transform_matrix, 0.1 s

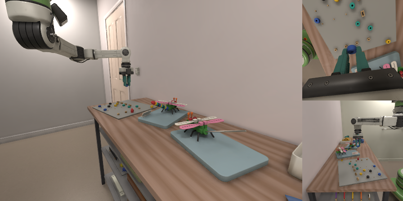R 833 29 209, 1 2 -100, 97 -23 0, 21. Base. Camera 158 -766 325, 75 62 -23, 64 -77 -1
matrix: 0.228 0.974 0.006 0.833 0.973 -0.229 0.020 0.029 0.021 0.001 -1.000 0.209; gripper: 0.021
base: 0.000 0.000 0.000

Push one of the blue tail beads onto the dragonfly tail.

matrix: 0.211 0.977 0.013 0.839 0.976 -0.212 0.056 0.029 0.058 0.001 -0.998 0.217; gripper: 0.014
